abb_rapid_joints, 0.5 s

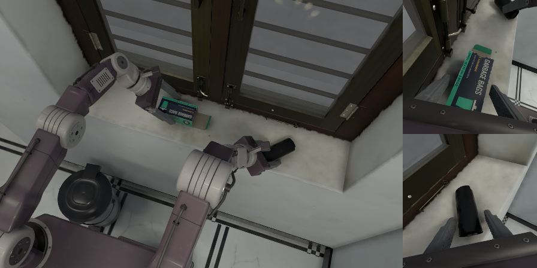R joints 6 48 107 66 -29 147, 557 -355 32, 48 -49 -72, -71 -70 0, 63. L joints -4 75 38 41 64 85, 615 -4 37, 9 -60 -79, -99 -15 0, 88. Torso joints 744. Camera 113 -265 1073, 39 13 -91, 31 -95 0
T_ROB_R: MoveAbsJ [5.9,48.4,107.4,66.4,-28.8,147.0], vmax, fine, tool0;
T_ROB_R: g_MoveTo 62.9;
T_ROB_L: MoveAbsJ [-3.6,75.3,37.8,41.3,64.5,84.6], vmax, fine, tool0;
T_ROB_L: g_MoveTo 88.0;
Set_torso [743.7];

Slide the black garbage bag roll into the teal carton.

T_ROB_R: MoveAbsJ [7.4,51.9,104.0,63.7,-28.2,148.6], vmax, fine, tool0;
T_ROB_R: g_MoveTo 41.9;
T_ROB_L: MoveAbsJ [-4.5,77.9,36.0,42.2,63.1,84.9], vmax, fine, tool0;
T_ROB_L: g_MoveTo 71.0;
